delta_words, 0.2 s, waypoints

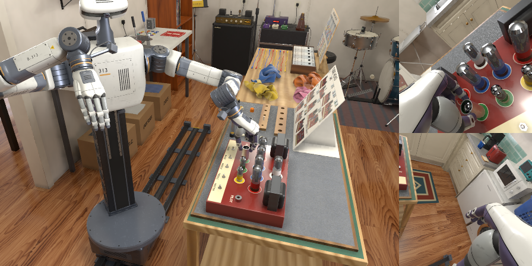R -288 452 844, 0 100 0, 50 0 -86, 96, tips 15 -12 123, 21 106 124, 4 106 125, -13 107 122, -28 104 102. L 188 670 1013, -1 100 0, -97 -1 26, 12, tips 16 -27 124, 15 -64 125, 7 -45 63, -10 -43 56, -22 -41 51. Base. Camera 788, 1 51 86, 100 -2 0

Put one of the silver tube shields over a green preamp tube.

L down 6 close 12t501489497i502511497m500500500r500500500l501501501 B500500500
